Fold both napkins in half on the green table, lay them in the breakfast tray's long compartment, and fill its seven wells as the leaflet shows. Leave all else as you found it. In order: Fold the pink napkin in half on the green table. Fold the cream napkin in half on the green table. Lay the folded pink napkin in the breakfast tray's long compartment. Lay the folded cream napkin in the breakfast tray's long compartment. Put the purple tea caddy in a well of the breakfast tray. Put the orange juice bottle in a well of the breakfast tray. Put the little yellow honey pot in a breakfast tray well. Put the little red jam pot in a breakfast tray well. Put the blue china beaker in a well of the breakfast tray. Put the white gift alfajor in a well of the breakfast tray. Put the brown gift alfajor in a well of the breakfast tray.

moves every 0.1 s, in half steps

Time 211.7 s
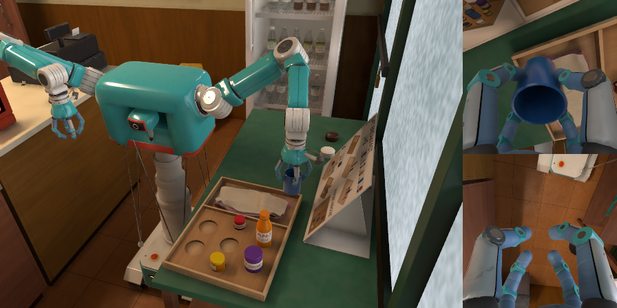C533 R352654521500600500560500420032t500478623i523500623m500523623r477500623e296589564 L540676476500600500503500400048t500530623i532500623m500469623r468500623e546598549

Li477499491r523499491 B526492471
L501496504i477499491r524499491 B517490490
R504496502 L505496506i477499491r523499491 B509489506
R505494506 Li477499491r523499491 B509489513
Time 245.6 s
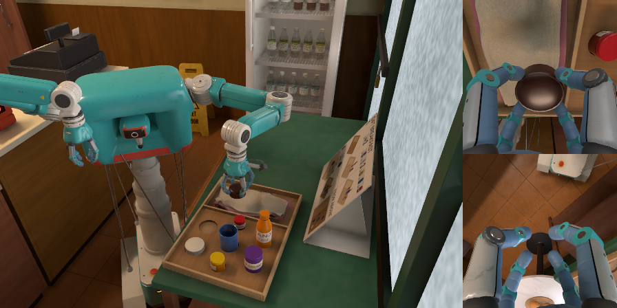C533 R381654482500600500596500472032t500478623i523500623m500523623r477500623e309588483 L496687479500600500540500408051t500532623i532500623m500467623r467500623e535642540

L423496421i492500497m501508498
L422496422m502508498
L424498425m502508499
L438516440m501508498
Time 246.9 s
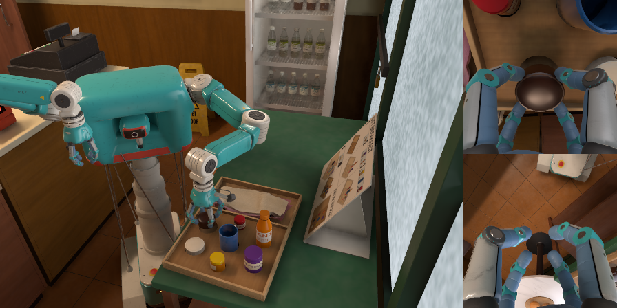C533 R381654482500600500596500472032t500478623i523500623m500523623r477500623e309588483 L473695456500600500540500408051t500532623i532500622m500467623r467500623e514648516

L503504500m502508498
L504508502m502508498
L504508502m502508498
L503508503i492501498m502508498
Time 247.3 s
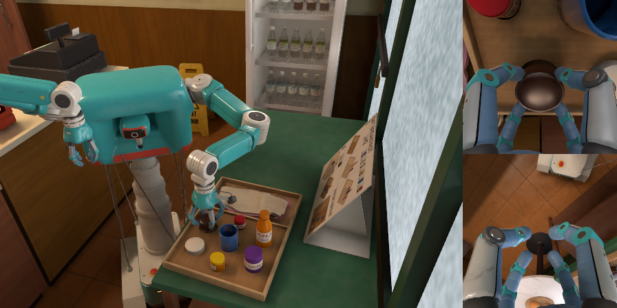C533 R381654482500600500596500472032t500478623i523500623m500523623r477500623e309588483 L474696456500600500540500408051t500532623i532500622m500467623r467500623e514649517

L501506501m502508498
L500506503i492501498m502508498
L499508501i492501498m502508498
L499508501i492501498m502508498
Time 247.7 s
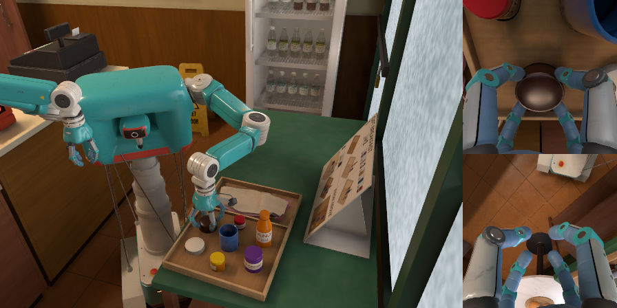C533 R381654482500600500596500472032t500478623i523500623m500523623r477500623e309588483 L474699456500600500540500408051t500532623i532500622m500467623r467500623e514650517

L499508501i492501498m502508498r508501499
L500508503i492501498m502508498r508501499
L501508501i492501498m502508498r508501498
L501508501i492501498m502508498r508501498
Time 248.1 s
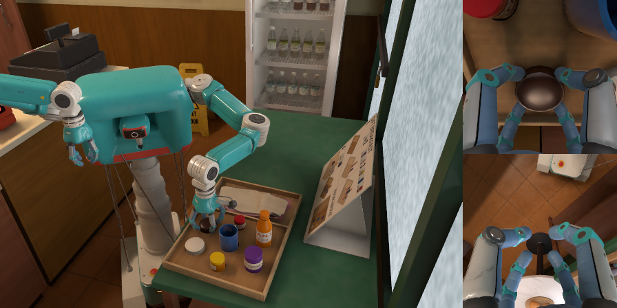C533 R381654482500600500596500472032t500478623i523500623m500523623r477500623e309588483 L474701456500600500540500408051t500532623i532500622m500467623r467500623e514651517

L499508501i492501498m502508498r508501498
L500496500i492501498m502508498r508501498
Li493501499m502508499
Li492501498m502508498r507501498
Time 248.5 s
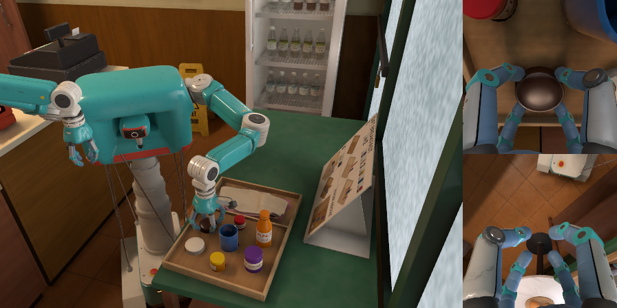C533 R381654481500600500596500472032t500478623i523500623m500523623r477500623e309589483 L474701455500600500540500408051t500531623i532500622m500467623r467500623e514651517

Li492501498m502508498r507501498
Li492501498m502508498r507501498
L500498503i492501498m502508498r508501498
Lt500496499i494500499m501506499r505500499
Lt500499500i498500500m500502500r502500500
Lt500501500i501500500m500499500r499500500
Lt500502500i502500500m500498500r498500500
Lt500503500i503500500m500496500r497500500
Lt500503500i503500500r497500500
Lt500503500
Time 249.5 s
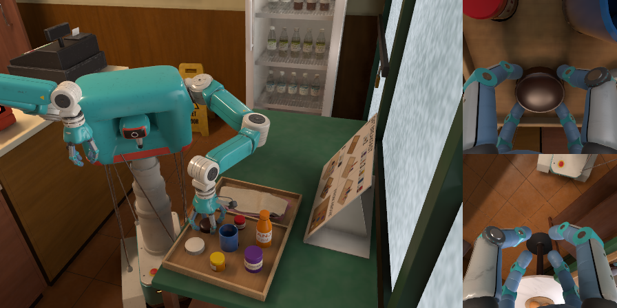C533 R381654482500600500596500472032t500478623i523500623m500523623r477500623e309588483 L474701456500600500540500408060t500536623i536500623m500463623r463500623e514651517

Li502500500
Lt500505500i505500500m500496500r496500500
L499492501m500496500r496500500
L499486501
L500478500
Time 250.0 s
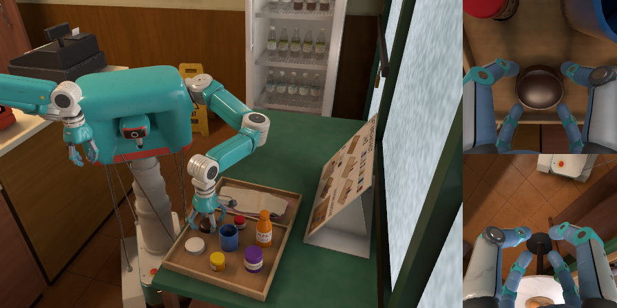C533 R381654482500600500596500472032t500478623i523500623m500523623r477500623e309588483 L474700456500600500540500408067t500541623i540500623m500460623r460500623e514650517

L500470503
L501450510503500500500
L503432524
L505420544500500500500
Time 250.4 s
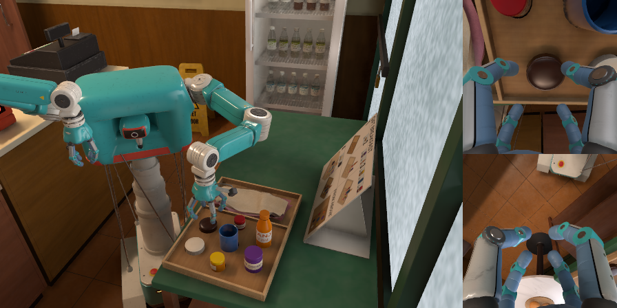C533 R381654481500600500596500472032t500478623i523500623m500523623r477500623e309588483 L475691458500600501540501408068t500541623i540500623m500459623r459500623e516646517

L508416563e541452533
L511416571e542440538
L509420570e539434540
L508430563e531440537
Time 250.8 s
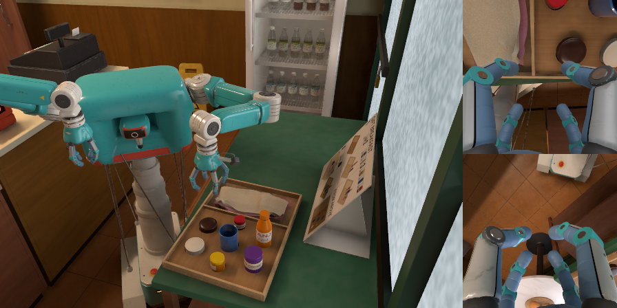C533 R381654482500600500596500472032t500478623i523500623m500523623r477500623e309589483 L477672473500600500540500408068t500541623i540500623m500459623r459500623e524634525

L506438551e521452532
L505456536e513464523
L505476523e508480515
L501486510
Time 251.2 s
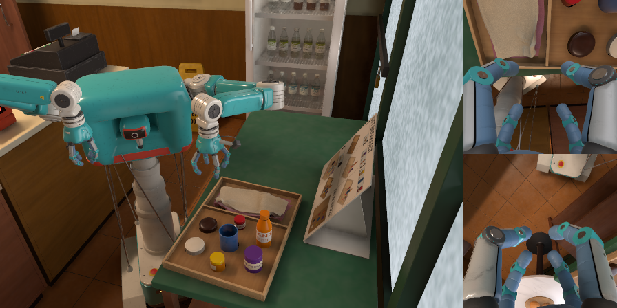C533 R381654482500600500596500472032t500478623i523500623m500523623r477500623e309589483 L478664480500600500540501408068t500541623i540500623m500459623r459500623e528625531

hold
hold
hold
hold
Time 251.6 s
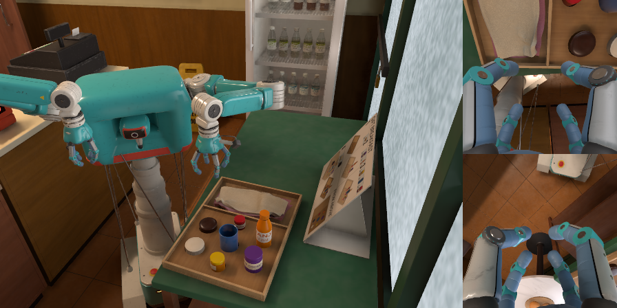C533 R381654482500600500596500472032t500478623i523500623m500523623r477500623e309589483 L478664480500600501540501408068t500541623i540500623m500459623r459500623e528625531

hold
hold
hold
hold
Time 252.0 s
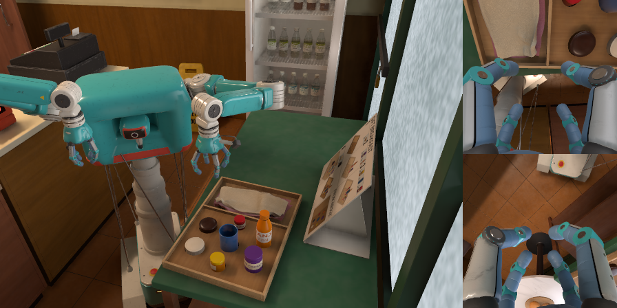C533 R381654482500600500596500472032t500478623i523500623m500523623r477500623e309589483 L478664480500600501540501408068t500541623i540500623m500459623r459500623e528625531

hold
hold
hold
hold
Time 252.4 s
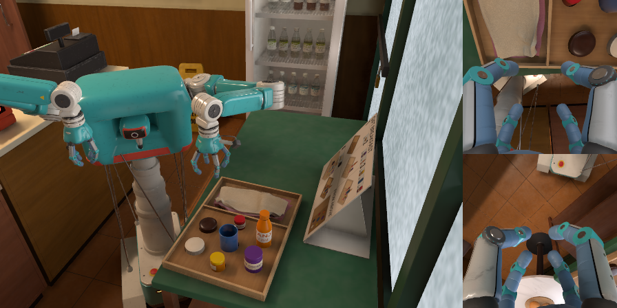C533 R381654482500600500596500472032t500478623i523500623m500523623r477500623e309589483 L478664480500600501540501408068t500541623i540500623m500459623r459500623e528625531

done
